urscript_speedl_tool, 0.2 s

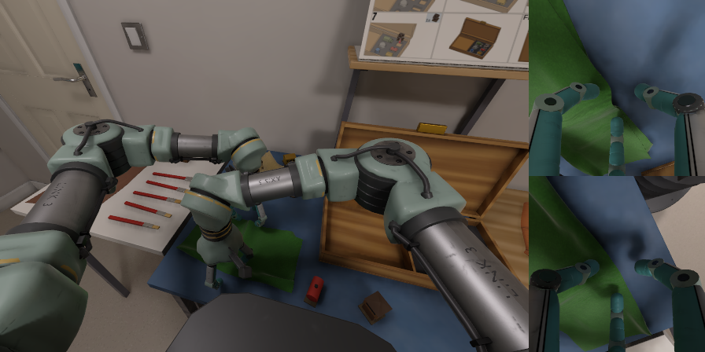R -92 496 246, 0 100 -1, -98 -1 -18, 50, tips 0 -33 147, 28 17 147, -28 17 147. L -41 495 405, 0 100 1, 34 -1 94, 50, tips 0 33 147, 28 -16 147, -29 -16 147. Base. Head 15 40. Camera 526, 0 65 76, 100 0 0

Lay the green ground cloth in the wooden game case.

speedl(in_tool([-0.001, 0.003, 0.036, 0.00, 0.02, 0.07]), a=5) # right
rq_move(165) # right
set_thumb([0.000, 0.000, 0.000]) # right
set_index([0.000, 0.000, 0.000]) # right
set_middle([0.000, 0.000, 0.000]) # right
speedl(in_tool([-0.003, 0.002, 0.035, -0.02, 0.01, 0.09]), a=5) # left
rq_move(166) # left
set_thumb([0.000, 0.000, 0.000]) # left
set_index([0.000, 0.000, 0.000]) # left
set_middle([0.000, 0.000, 0.000]) # left
set_base([0.000, 0.000, 0.00])
set_head([0.00, 0.00])
